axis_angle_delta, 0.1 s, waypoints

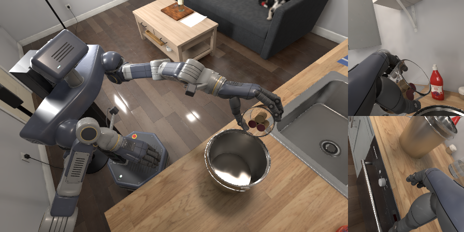R 363 -228 100, 0 0 -100, 100 0 0, 96, tips 15 -12 123, 21 106 124, 4 106 125, -13 107 122, -28 104 102. L 735 -157 302, 54 -55 -63, -79 -8 -61, 69, tips 17 -7 125, 20 -90 126, 4 -91 126, -13 -90 121, -28 -91 108. Camera 609 -433 728, -21 52 -83, 97 19 -13

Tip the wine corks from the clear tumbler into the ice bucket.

right position: 0.0 0.1 0.0; rotation: -0.71 -0.70 0.05 0.1
left position: -1.2 -1.4 -1.1; rotation: 0.87 -0.39 -0.29 6.5; gripper: 5.4; thumb: -0.1 -1.9 -0.1; index: 0.0 1.1 0.0; middle: 0.0 0.1 0.0; ring: 0.0 0.0 0.0
